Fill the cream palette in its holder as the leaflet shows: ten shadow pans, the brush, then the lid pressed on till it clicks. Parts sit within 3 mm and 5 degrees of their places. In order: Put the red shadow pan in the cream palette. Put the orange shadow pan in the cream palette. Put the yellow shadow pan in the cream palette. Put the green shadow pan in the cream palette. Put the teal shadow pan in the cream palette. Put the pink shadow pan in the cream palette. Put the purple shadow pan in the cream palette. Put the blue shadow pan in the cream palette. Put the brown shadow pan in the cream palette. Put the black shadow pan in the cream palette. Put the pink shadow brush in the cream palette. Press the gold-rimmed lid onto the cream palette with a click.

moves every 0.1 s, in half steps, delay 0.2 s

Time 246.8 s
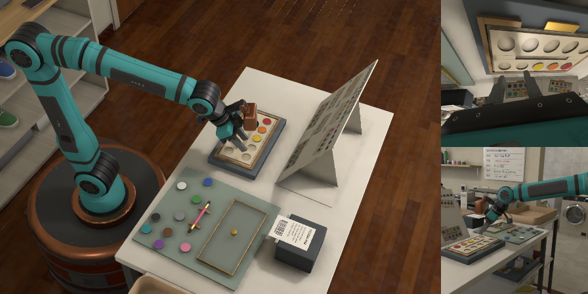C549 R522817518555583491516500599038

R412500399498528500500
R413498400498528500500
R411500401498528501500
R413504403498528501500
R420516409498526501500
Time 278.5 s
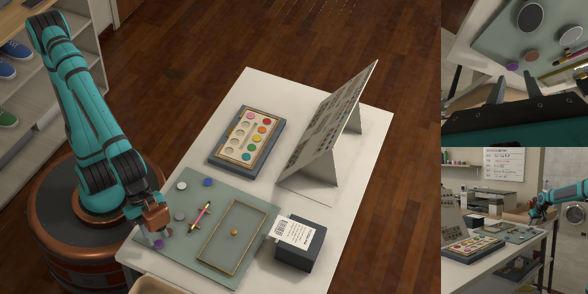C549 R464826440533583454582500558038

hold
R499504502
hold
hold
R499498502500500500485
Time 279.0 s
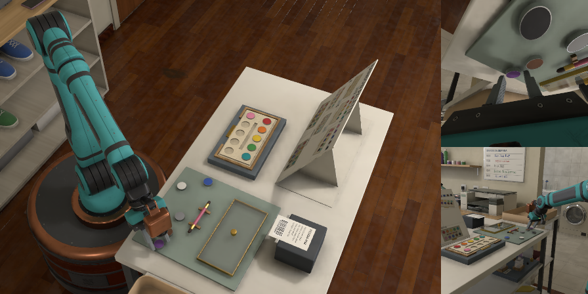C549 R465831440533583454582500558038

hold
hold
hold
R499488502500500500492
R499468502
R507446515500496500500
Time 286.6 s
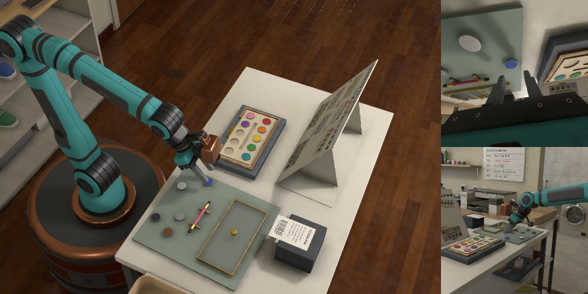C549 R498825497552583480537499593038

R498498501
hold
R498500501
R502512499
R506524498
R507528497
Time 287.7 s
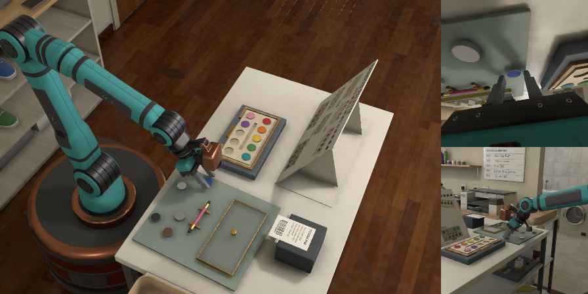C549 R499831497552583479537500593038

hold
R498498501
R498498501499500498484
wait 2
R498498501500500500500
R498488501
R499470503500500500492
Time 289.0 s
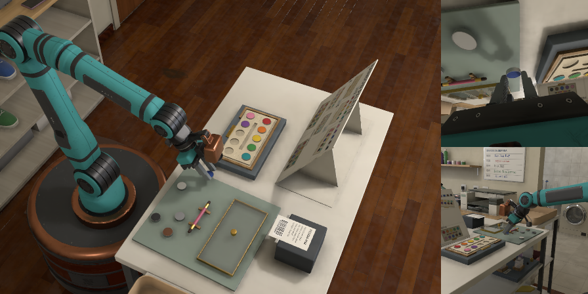C549 R502820501552584481534500594028

R562490619503468510500
R563498622504468509500
R563500624504468509500
R561502622503470508500
R558504614503470508500
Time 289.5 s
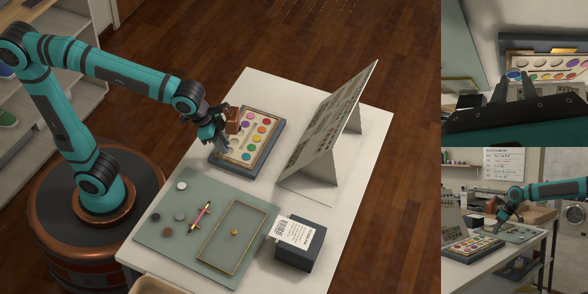C549 R516817528548588494509502600028

R547512597505474508500
R534520569504482506500
R519520542502488504500
hold
hold
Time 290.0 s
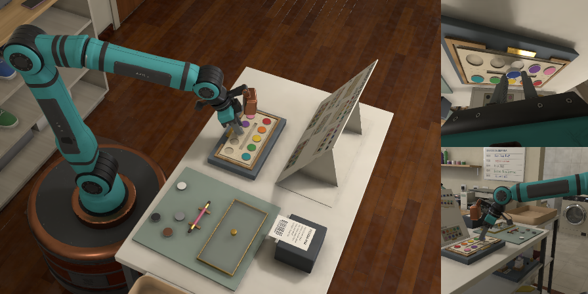C549 R525821545544590502494500600028

R498500502
hold
hold
hold
R500504502
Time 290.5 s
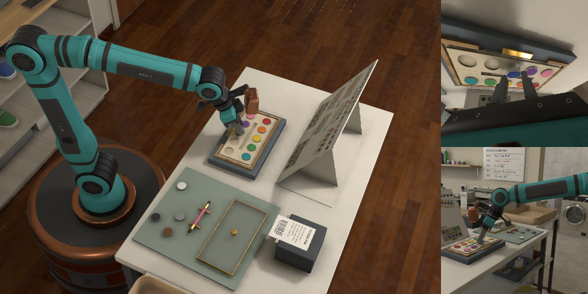C549 R525821545544590503494500600028

R500510502
R500514502
R500512502500500498500
R500508500500500494500
R498504500501500488500
R496502500501500482500
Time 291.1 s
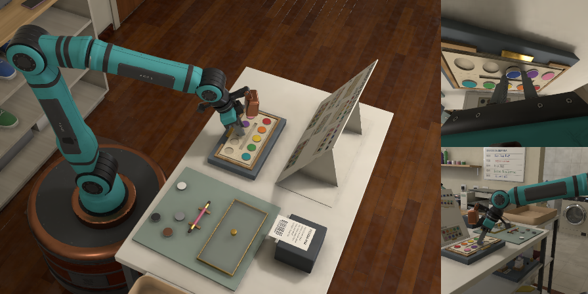C549 R526824546544590503494500600028

R496500502501500478500
hold
hold
R498498500
hold
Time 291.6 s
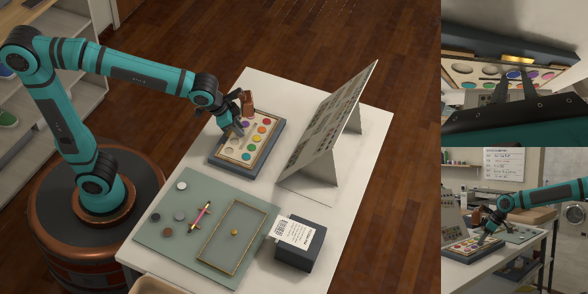C549 R525825546554584503494500600028

hold
R498498502500500500510
hold
hold
hold
R496486498
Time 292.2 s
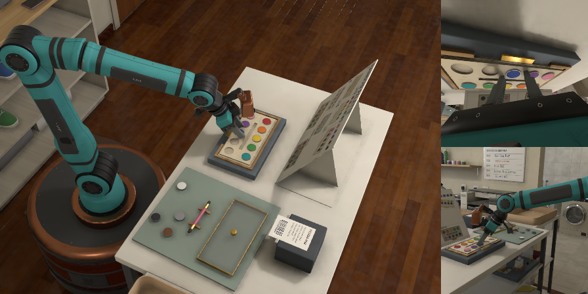C549 R525825546554584503494500600038

R494468496500502498500
R484458475500506498500
R463460444500514500500
R445472409500522500500
R433482390500526500500
R428492382500528500500
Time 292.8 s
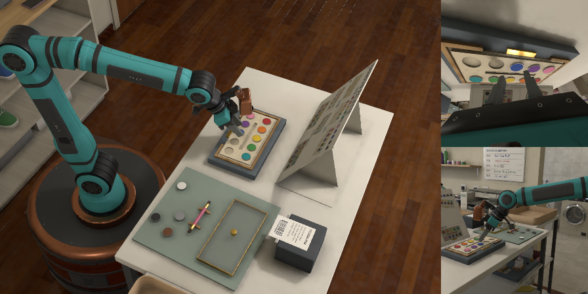C549 R522819540555584501498500600038

R427498379498530500500
R427500378498530500500
R426498376498530500500
R426500377498530500500
R426500377498530500500
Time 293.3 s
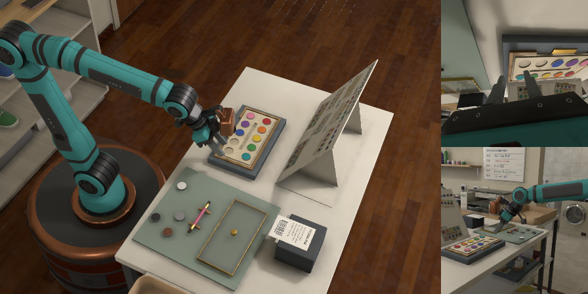C549 R507817514554583490519499598038

R426500377498532501500
R426500376498532501500
R426498378498530501500
R425498377498530501500
R425500378498530501500
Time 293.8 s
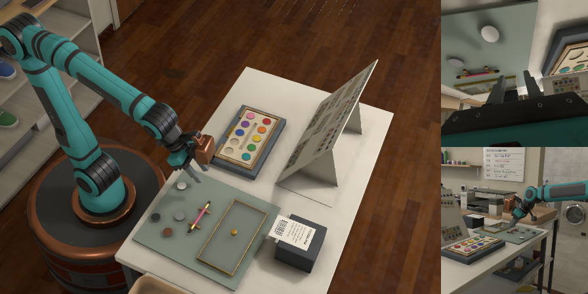C549 R490817484551583477543499590038

R425500377498530501500
R427508383497530499500
R432520389497528499500
R446534413498522501500
R463542442498514501500
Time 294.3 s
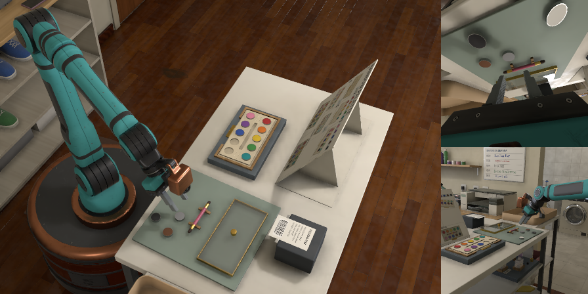C549 R474819458545583467561499579038

R482538471498508501500
R492524491
hold
R498500501
hold
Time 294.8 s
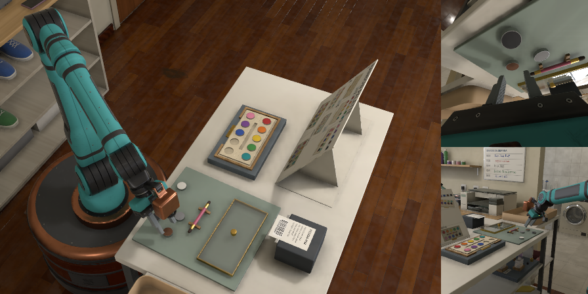C549 R470825451543583464566499575038

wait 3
R500498503
hold
hold
R501498502
hold
hold
R502510499
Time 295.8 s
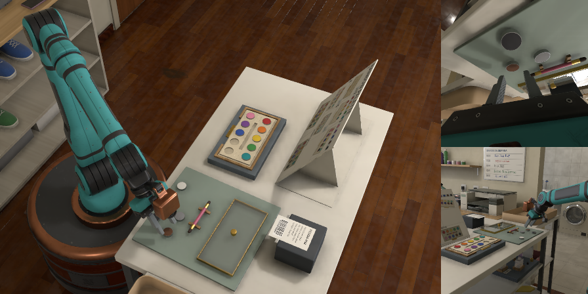C549 R470826451542583463566499575038

R505522496
R506528495
R503524497
hold
R498504501
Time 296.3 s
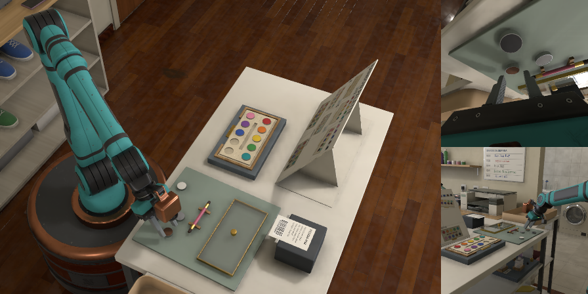C549 R471829450542583463566499575038

R498500501
hold
hold
R498498501500500500485
hold
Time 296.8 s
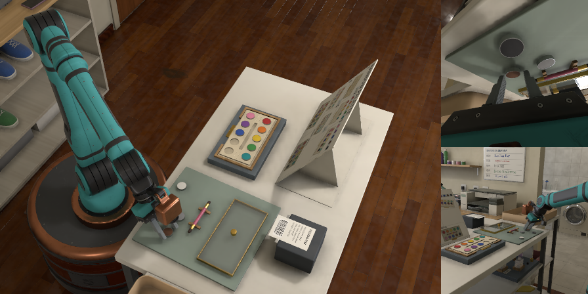C549 R471831450542583463566499575038

hold
hold
R498494501
R500476503500500500492
R502456506
R515434529498494501500
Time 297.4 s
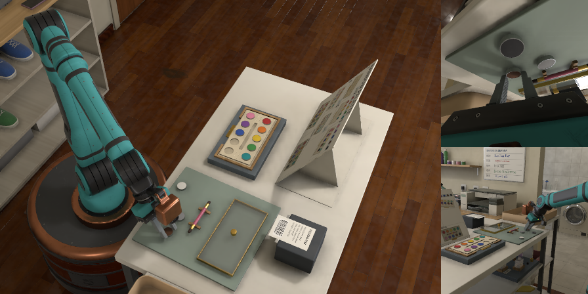C549 R471831450542583463566499575028

R530428556500486503500
R550440589501478504500
R563466611504472505500
R571486622504468505500
R573496627503468505500
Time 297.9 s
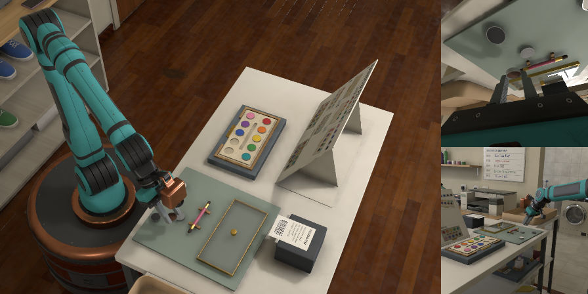C549 R478818463544584468558501582028

R573498629502468503500
R572500629503468505500
R573500629505466504500
R574500629504466505500
R573500628504466505500
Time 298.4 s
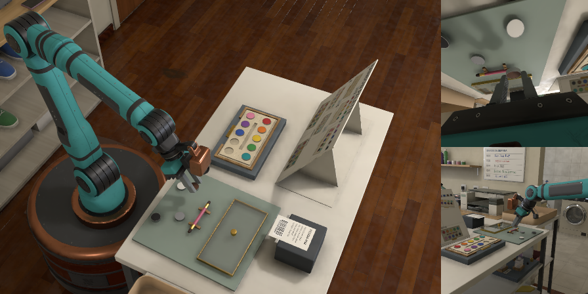C549 R494817490546586479537502593028

R572498630504468505500
R570498630505468505500
R571500629505468505500
R570504623505468503500
R564508614505472503500
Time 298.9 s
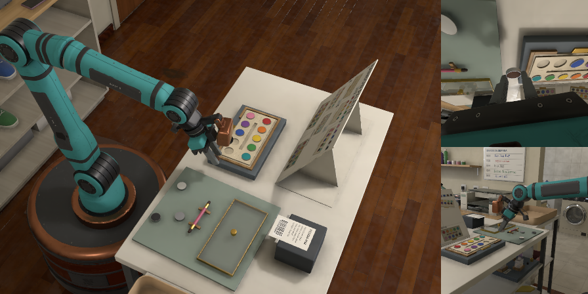C549 R508817515546588491516502599028

R550516590504478502500
R533522562502484502500
R517518534
hold
hold
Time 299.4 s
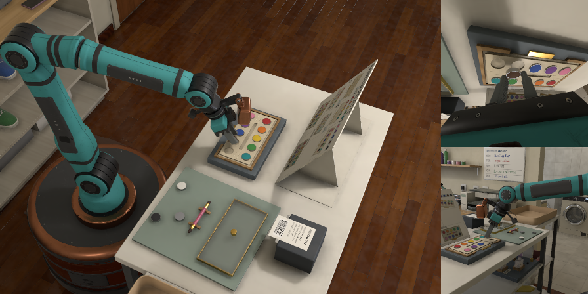C549 R520821535544590500499501600028

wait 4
R498498500
hold
hold
R500506500
R502512500
R502516500
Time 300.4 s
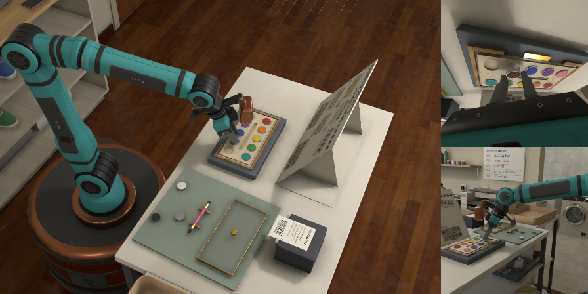C549 R520821536544590501498500600028

R500512502
R498508502500500494500
R498504502500500488500
R498502500500500482500
R498500500500500480500
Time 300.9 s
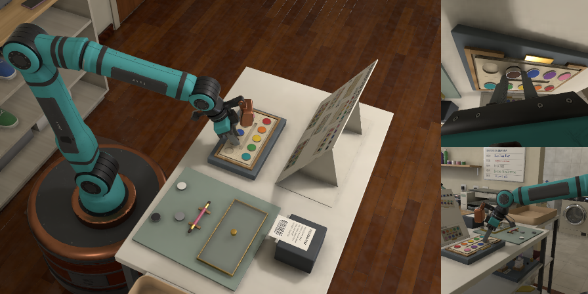C549 R521825536546589501498500600028

R496500500500500484500
hold
hold
hold
R498498502500500500510
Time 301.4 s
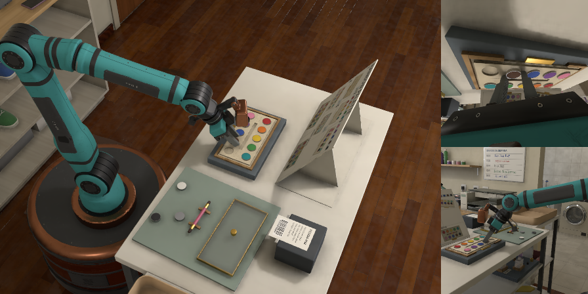C549 R521825536555584501498500600028

hold
hold
hold
R498496500
R496480498
R490464492500502500500
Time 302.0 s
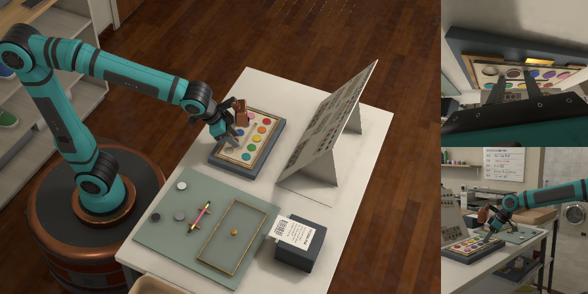C549 R521825536555584501498500600038

R469456467500510500500
R445462439500520500500
R424474412500526500500
R415488400500530500500
R411496396498532500500
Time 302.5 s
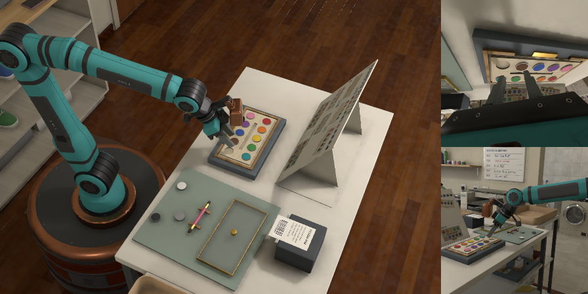C549 R513818527555584497507500600038

R410500395498534500500
R408498395498534500500
R408498395498534500500
R408500394498534501500
R408500395498534501500
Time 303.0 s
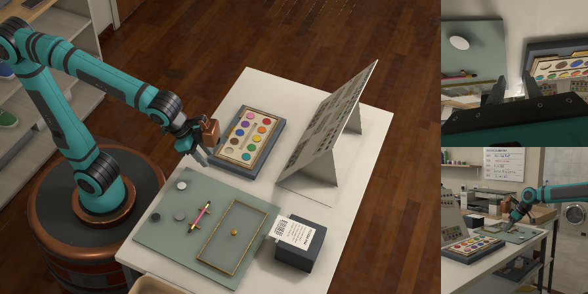C549 R494817504553583484531499595038

R409498393498534501500
R408498394498532501500
R408500394498532501500
R408504396498532501500
R414516402498532501500
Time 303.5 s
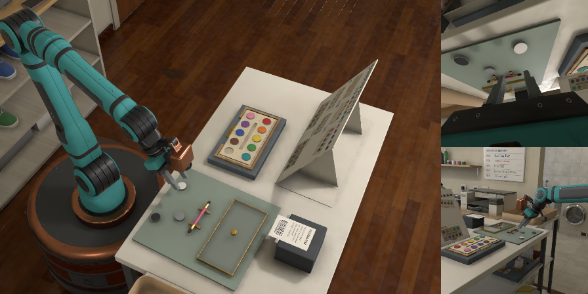C549 R472817478547583471554499584038

R424530414498528501500
R446540438498520501500
R468542464498512501500
R487530485
hold
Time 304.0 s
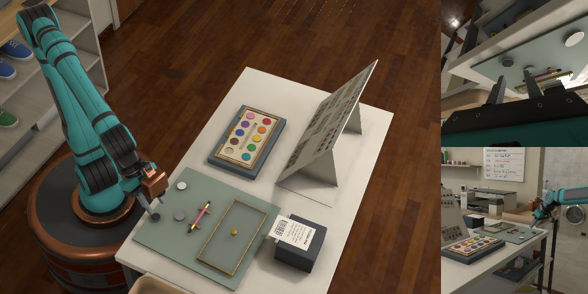C549 R460824464542583464567499575038

hold
hold
hold
R499498501
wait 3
R503512500
R506524497
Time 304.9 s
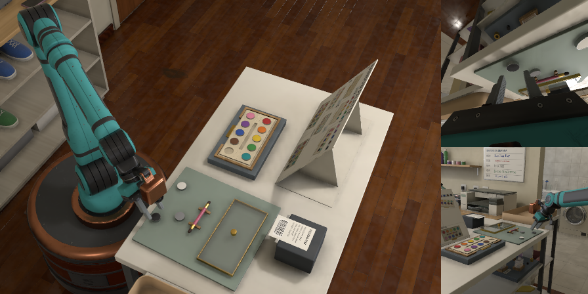C549 R460826463541583463567500574038

R504528496
R501522499
R499512501
hold
hold
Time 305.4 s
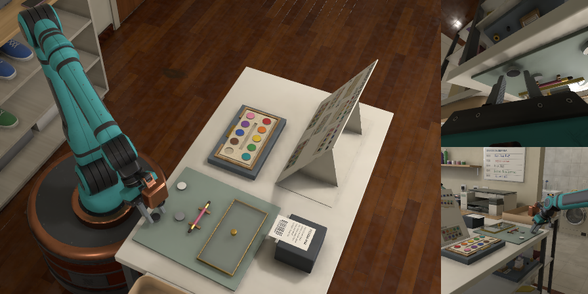C549 R460831463541583463567500574038

hold
R500498500499500499485
hold
R499498501
hold
R499494501
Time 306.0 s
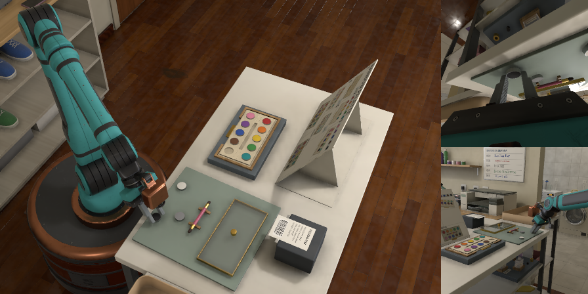C549 R460831463542583462567500574029

R499478501500500500492
R503458506
R519436524500492503500
R539428546501484504500
R563442573501474504500
R579464593503466503500
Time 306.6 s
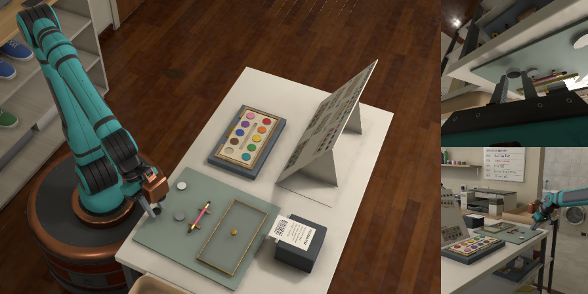C549 R463822466542583464565501576028

R589484603504462505500
R593494608503460505500
R593498609503460505500
R594500611505460504500
R594500611505460506500
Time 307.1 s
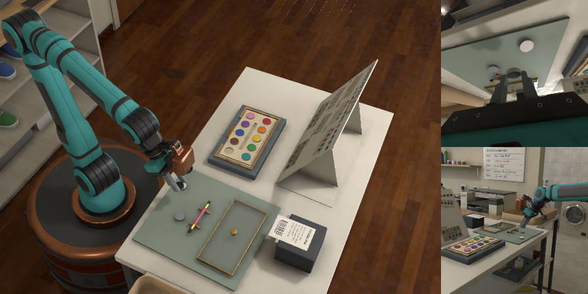C549 R482818487546586476542502591028

R593500609505460507500
R593500608504458505500
R591500610505458505500
R588502605505460505500
R582508598505466505500
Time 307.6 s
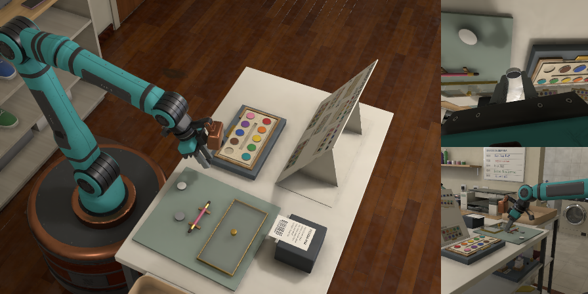C549 R502818510546588492513502599028

R562516576502474504500
R541520553502482502500
R520516528502488500500
hold
hold
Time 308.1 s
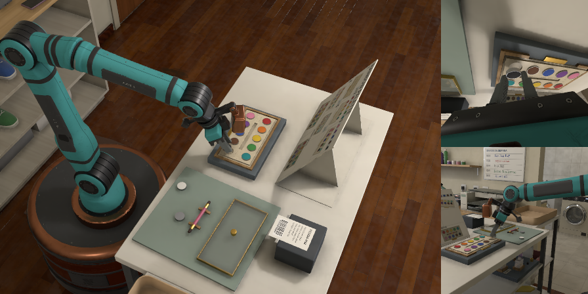C549 R515821526544590502494500600028

hold
R502506502
R504512502
R504516502
R502512502500500498500
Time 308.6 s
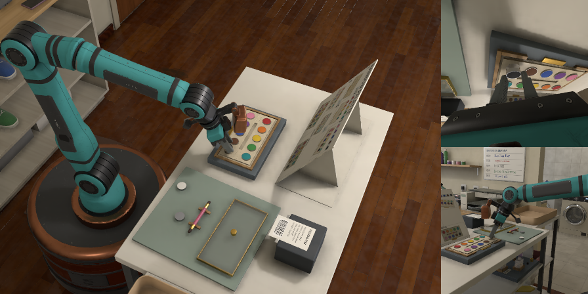C549 R516823526544590503494500600028

R500508502500500494500
R498504502501502488500
R498502502501500482500
R498502502501500480500
R498500502501500484500
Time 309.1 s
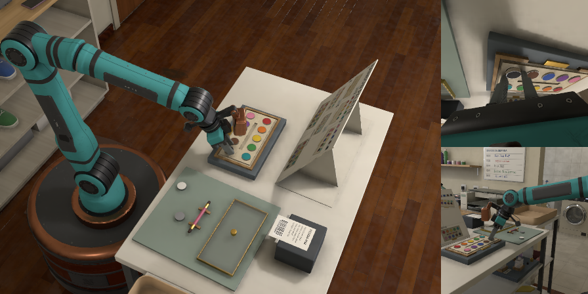C549 R516825526549587503494500600028

hold
hold
hold
R498498502500500500510
hold
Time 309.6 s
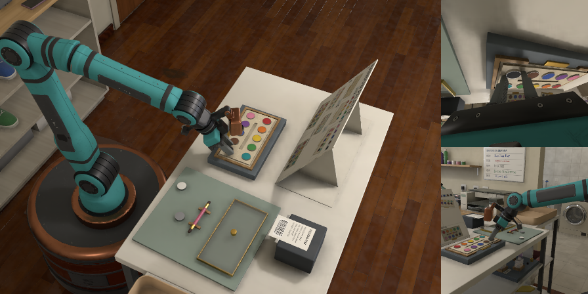C549 R516825526555584503494500600028

R498496500
R498480498500498500500
R496464492500494500500
R486456467500482500500
R476464440500470500500
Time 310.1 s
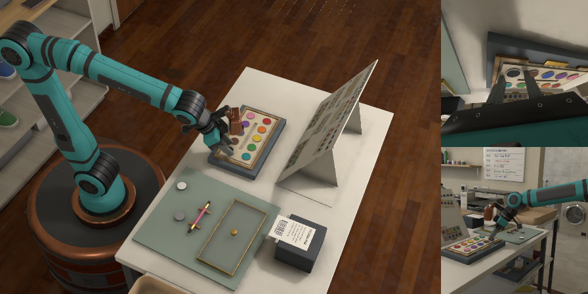C549 R516822526554584504493500600038

R470476419500460500500
R469488412500456500500
R466494411498454500500
R466500409499454502500
R465500409499454502500
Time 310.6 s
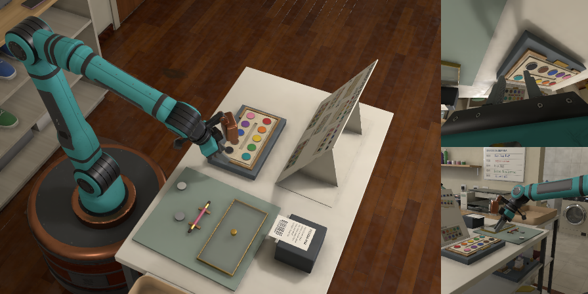C549 R509817508551584520462500593038

R467500408499454502500
R465500409499452502500
R464500411499452502500
R465500410499454502500
R465502409499454502500
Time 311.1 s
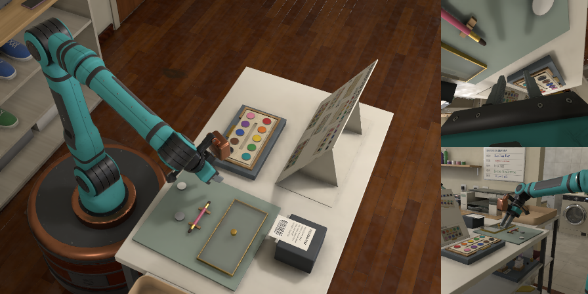C549 R502818488540584536432501574038

R464510411499454501500
R465518416500456503500
R475528434500466503500
R483534456499478503500
R492526482
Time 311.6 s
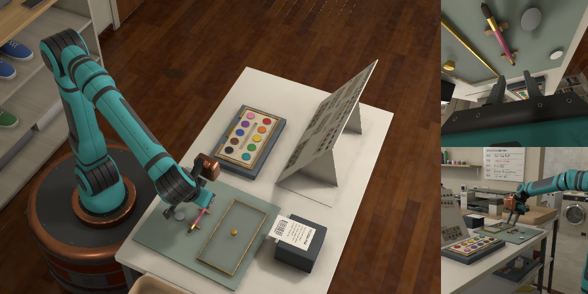C549 R495821470527584547413501550038

hold
R497502499
hold
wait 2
R501512511500500500486
R505528518
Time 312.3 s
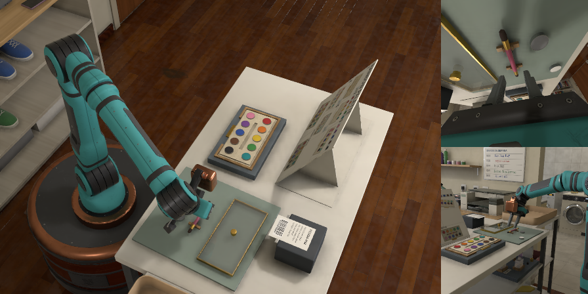C549 R495824468525584547412500547038

R505534518
R501528511
hold
hold
hold
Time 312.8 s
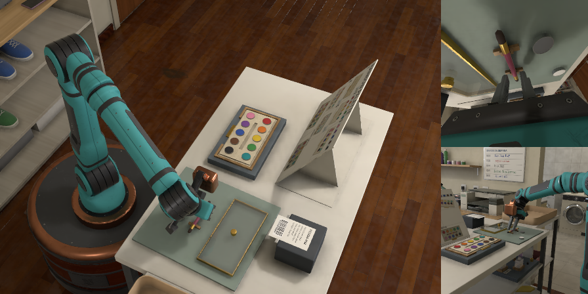C549 R495829470525584547412500547024

R500498500
hold
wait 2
R498498501500500500482
hold
hold
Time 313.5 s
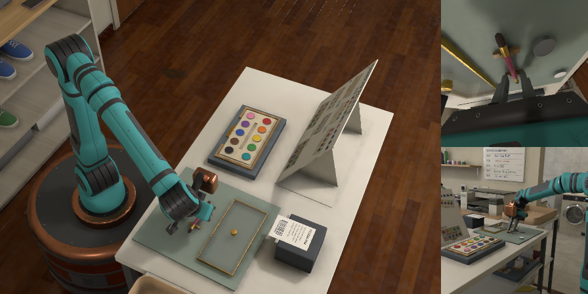C549 R495830470525584547412500547018

hold
R499488503
R499470503500500500497
R504450516500500500497
R515436537500498500497
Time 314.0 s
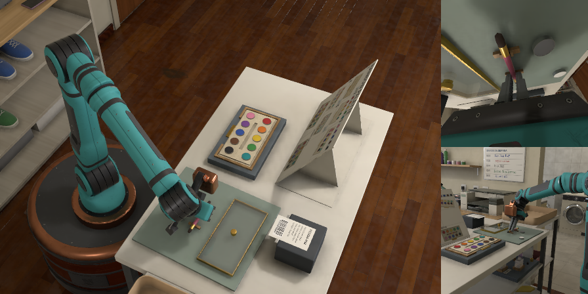C549 R495827470525584547412500547009

R530440565499498498497
R543456593500498500497
R551478609500498500497
R555490618500498500497
R555496620502498499497
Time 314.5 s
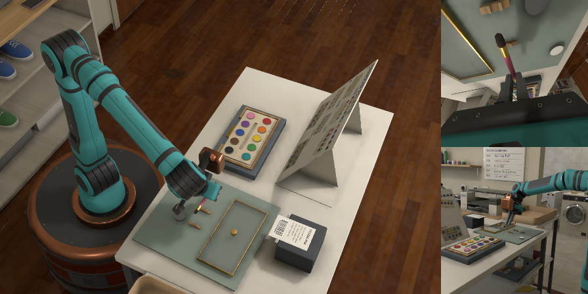C549 R502818484524585547411500546009

R555496620501498497497
R555498618502498499497
R555498618502498499497
R555498618502498499497
R555498620501498497497
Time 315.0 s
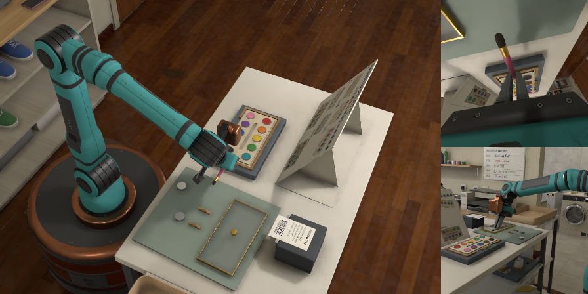C549 R516818513523585548410499544009

R555498620501498497497
R556498620501500497497
R553500614502500499497
R550504609502498499497
R541512589
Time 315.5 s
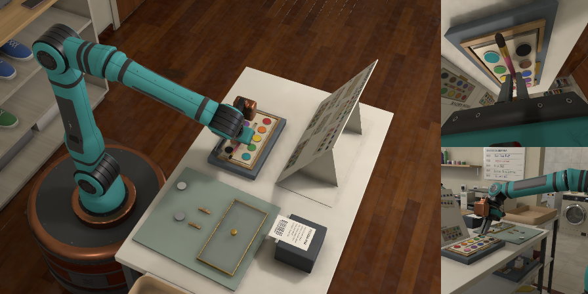C549 R528818538523585548410500543009

R530520563502498499497
R515520537502500499497
R508512516501500497497
R501504506499500498497
R498498501500500500497
